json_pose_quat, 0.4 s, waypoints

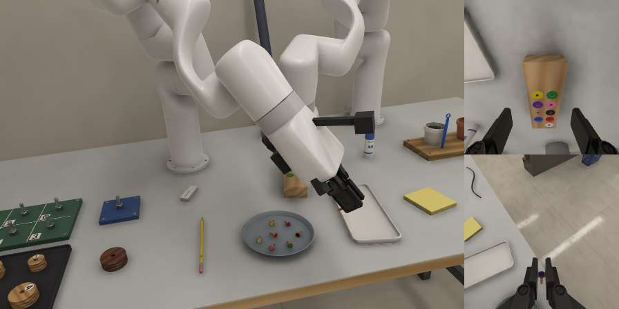R 636 -212 173, 45 45 -77, 69 -73 -3, 11. L 327 -112 75, -22 13 -97, -50 -87 0, 82. Camera 1022 -534 482, -85 31 -43, 37 92 -8
{"right": {"position": [0.636, -0.212, 0.173], "rotation": [0.138, -0.876, -0.343, -0.310], "gripper": 0.011}, "left": {"position": [0.327, -0.112, 0.075], "rotation": [0.033, -0.958, 0.257, 0.125], "gripper": 0.082}}

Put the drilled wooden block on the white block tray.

{"right": {"position": [0.636, -0.200, 0.179], "rotation": [0.207, -0.817, -0.416, -0.341], "gripper": 0.000}, "left": {"position": [0.365, -0.140, 0.074], "rotation": [0.035, -0.957, 0.260, 0.126]}}
